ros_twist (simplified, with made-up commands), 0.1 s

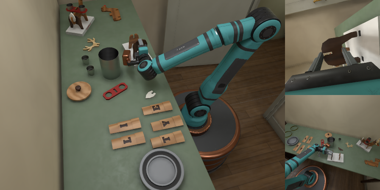R 360 -283 112, -11 -99 -9, -1 9 -100, 60. Camera 628 664 894, -18 -60 -78, -96 29 0

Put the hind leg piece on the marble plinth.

twist: {linear: {x: 0.000, y: 0.001, z: -0.029}, angular: {x: 0.00, y: 0.00, z: 0.00}}
gripper: {position: 0.051}
